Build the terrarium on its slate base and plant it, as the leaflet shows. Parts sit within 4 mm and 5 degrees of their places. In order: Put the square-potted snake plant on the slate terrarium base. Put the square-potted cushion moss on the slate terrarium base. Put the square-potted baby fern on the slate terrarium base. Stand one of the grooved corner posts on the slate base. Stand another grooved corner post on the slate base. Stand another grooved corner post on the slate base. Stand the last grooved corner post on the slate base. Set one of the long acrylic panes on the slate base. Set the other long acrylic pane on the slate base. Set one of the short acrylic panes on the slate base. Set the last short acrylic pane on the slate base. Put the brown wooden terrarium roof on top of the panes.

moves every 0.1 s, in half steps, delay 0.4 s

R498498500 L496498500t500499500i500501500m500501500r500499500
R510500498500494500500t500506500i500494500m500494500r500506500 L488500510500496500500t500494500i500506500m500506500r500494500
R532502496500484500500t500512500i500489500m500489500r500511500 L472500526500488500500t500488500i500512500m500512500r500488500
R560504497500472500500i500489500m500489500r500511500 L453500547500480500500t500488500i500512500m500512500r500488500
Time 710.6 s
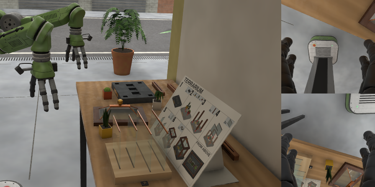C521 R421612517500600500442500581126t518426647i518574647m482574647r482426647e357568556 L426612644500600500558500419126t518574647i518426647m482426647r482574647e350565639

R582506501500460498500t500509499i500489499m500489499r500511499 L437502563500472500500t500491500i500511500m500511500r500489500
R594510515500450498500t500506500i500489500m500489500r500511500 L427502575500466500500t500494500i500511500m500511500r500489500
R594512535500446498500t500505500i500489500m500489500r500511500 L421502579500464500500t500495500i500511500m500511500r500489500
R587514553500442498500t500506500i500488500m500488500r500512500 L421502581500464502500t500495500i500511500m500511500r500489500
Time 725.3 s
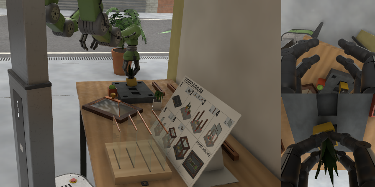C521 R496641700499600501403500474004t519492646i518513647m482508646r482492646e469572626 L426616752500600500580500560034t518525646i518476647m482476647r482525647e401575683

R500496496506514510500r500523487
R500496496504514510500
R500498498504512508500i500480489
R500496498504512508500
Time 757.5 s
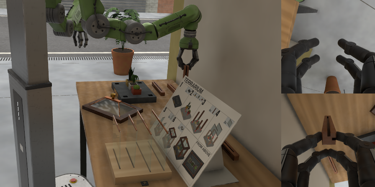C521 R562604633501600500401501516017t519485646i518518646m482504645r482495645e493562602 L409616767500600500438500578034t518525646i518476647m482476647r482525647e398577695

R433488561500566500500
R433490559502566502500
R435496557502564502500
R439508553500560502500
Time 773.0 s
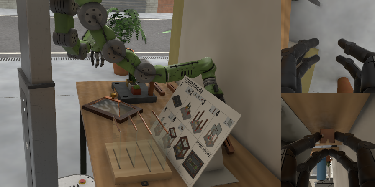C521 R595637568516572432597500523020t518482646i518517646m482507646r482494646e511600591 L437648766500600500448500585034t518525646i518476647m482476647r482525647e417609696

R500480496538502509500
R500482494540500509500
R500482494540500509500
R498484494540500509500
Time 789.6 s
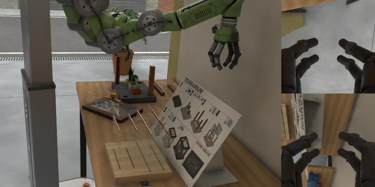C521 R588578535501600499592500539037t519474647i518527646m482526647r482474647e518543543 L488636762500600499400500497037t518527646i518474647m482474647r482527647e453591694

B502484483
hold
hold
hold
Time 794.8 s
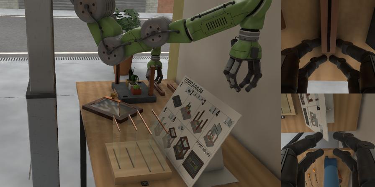C521 R587579489500600500597500524017t519483647i518517647m482517647r482483646e519543514 L532662731500600500403500475023t518520647i518481647m482493647r482508647e480587675

L498464498i500509497r500493497
L498438500
L496414500
L498398500
L498392498
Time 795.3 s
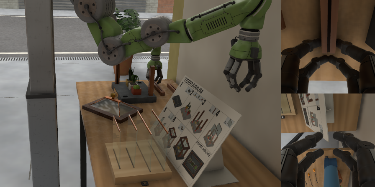C521 R587579489500600500597500524017t519483647i518517647m482517647r482483646e519543514 L532660731500600500403500475020t518518646i518483647m482494646r482506646e480588674

L498396498
L498402500
L498418500
L498436500
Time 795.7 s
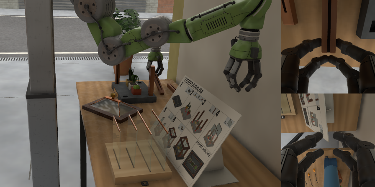C521 R587579489500600500597500524017t519483647i518517647m482517647r482483646e519543514 L532643731501600501403501475020t518518646i518483647m482494646r482507646e479587674

L498448498
L498452498
L498452500
L498450500
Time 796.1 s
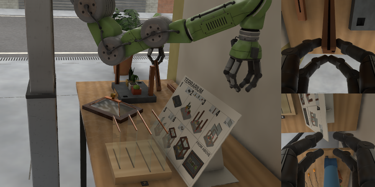C521 R587579489500600500597500524017t519483647i518517647m482517647r482483646e519543514 L532624730501600501403501475020t518518646i518483646m482494646r482507646e481583676

L498448498
L496448498
L496460498
hold
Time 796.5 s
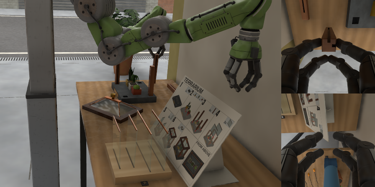C521 R587579489500600500597500524017t519483647i518517647m482517647r482483646e519543514 L532615731500600500403500475020t518518646i518483646m482494646r482507646e483578677

hold
L498498500
hold
L488494494500498500500t500486494i500520492m500518490r500483491
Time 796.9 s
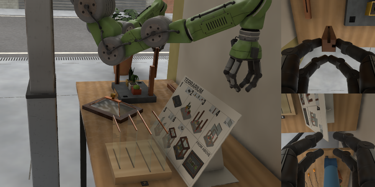C521 R587579489500600500597500524017t519483647i518517647m482517647r482483646e519543514 L532606730500600500403500475020t518519646i518483646m482494646r482507646e483571678

L468490484t500475488i500534482m500531479r500469480
L444482471t500468482i500544471m500540468r500460469
L423476461500498500500t500468482r500460469
L413478455
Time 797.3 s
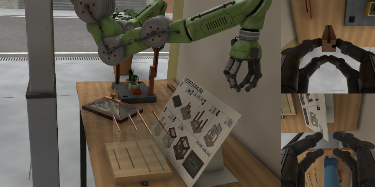C521 R587579489500600500597500524017t519483647i518517647m482517647r482483646e519543514 L532606730500600500403500475020t518518646i518483646m482494646r482506646e482571677

L415490455500498502500
Re504502500 L432508465e451496455
L462530483e472508476
L486536496e490512492
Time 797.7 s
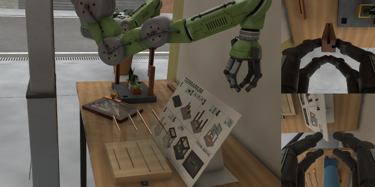C521 R587579489500600500597500524017t519483647i518517647m482517647r482483646e519543514 L520602724501600501404501473017t518516646i518484646m482496645r482505645e471568668

L498524502e500508500
L500504502
hold
hold
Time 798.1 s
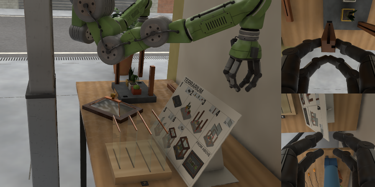C521 R587579489500600500597500524017t519483647i518517647m482517647r482483646e519544514 L509605718500600501404501473017t518516645i518484646m482496645r482505645e464570661

hold
L500512496
L504524494e500510498
L504524496e500506496
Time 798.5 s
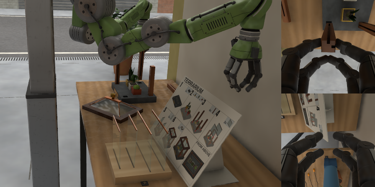C521 R587579489500600500597500524017t519483647i518517647m482517647r482483646e519543514 L509607719500600501404500473017t518516645i518484646m482496645r482505645e464570661

Re502502500 L500516498e498500496
L496514500e498504500
L496514500500500498500e498506500
L494520500e496514500
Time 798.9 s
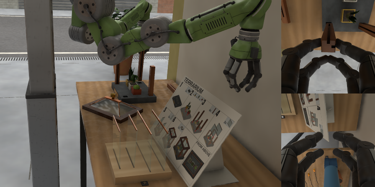C521 R587579489500600500597500524017t519483647i518517647m482517647r482483646e519543514 L510610718500600500404500473017t518516645i518484646m482496645r482505645e464571660

L492524500500500496500e492516496
L490526502498500494500
L490522502
L494514502
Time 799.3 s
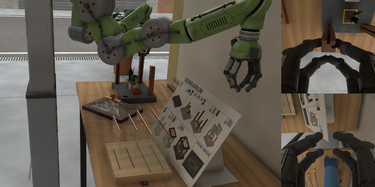C521 R587579489500600500597500524017t519483647i518517647m482517647r482483646e519544514 L510613718500600500404500473017t518516645i518484646m482496645r482505645e463572660

hold
hold
hold
Lt500484493i500525488m500522487r500478487
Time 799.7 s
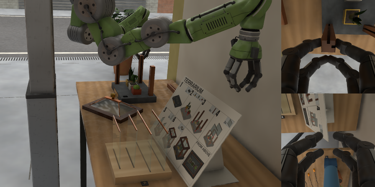C521 R587579489500600500597500524017t519483647i518517647m482517647r482483646e519544514 L509619718503600500404503473017t518516645i518484646m482496645r482505645e461575659

Lt500501500i500501500m500501500r500499500
L496502500i500499500m500499500r500501500
Lt500501500i500499500m500499500r500501500
Lt500501500i500499500m500499500r500501500
Lt500502500i500498500m500498500r500502500
Lt500510500i500492500m500487500r500513500
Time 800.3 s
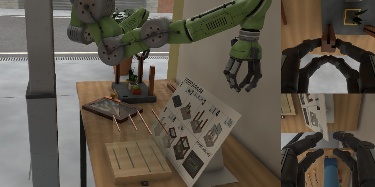C521 R587579489500600500597500524017t519483647i518517647m482517647r482483646e519544514 L509619718503600500404503473020t518518646i518483646m482494646r482506646e461575659

Lt500512500i500490499m500482500r500517500
Lt500508501i500493500r500516501
Lt500501501i500498500m500490501
L498486500t500497500
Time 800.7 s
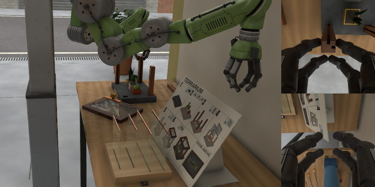C521 R587579489500600500597500524017t519483647i518517647m482517647r482483646e519544514 L508619718503600500404502473027t518522646i518479647m482491646r482510646e461576659

L498462500t500497500m500498500r500502500
L506442494500510498500
L516432486500528498500m500499500
L528444478502546498500
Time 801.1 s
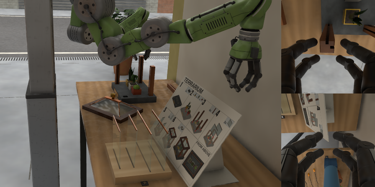C521 R587579489500600500597500524017t519483647i518517647m482517647r482483646e519544514 L508618718503600500404502473040t518528647i518473647m482475647r482525647e461575659

L538474475504560500500
L544502473504566500500
L546516471502568498500
L544522471502570498500
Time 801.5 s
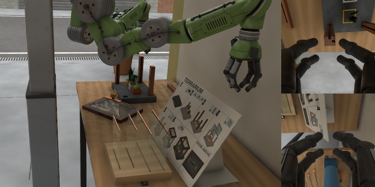C521 R587579489500600500597500524017t519483647i518517647m482517647r482483646e519544514 L512606716504600500401504490038t518527647i518473647m482474647r482526647e463567659

L542524469504570498500
L542522469504570498500e516500488
L544520471504570498500e516498490
L544520471504568498500e518500492
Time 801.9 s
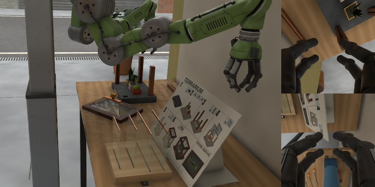C521 R587579489500600500597500524017t519483647i518517647m482517647r482483646e519544514 L522609710504600500408504538038t518527647i518473647m482474647r482526647e466567657

L544524469504568498500e518506492
L544522469504568498500e520504492
L544522471504570498500e520502492
L544522471506568498500e520500492
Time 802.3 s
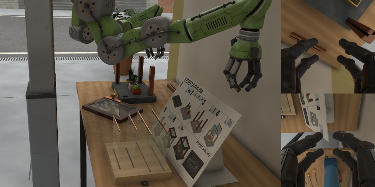C521 R587579489500600500597500524017t519483647i518517647m482517647r482483646e519544514 L531613703505600501438502578038t518527647i518473647m482474647r482526647e470567655

L544522469506568496500e522500492
L544522469506570498500
L544522471506570498500
L544522471506568498500
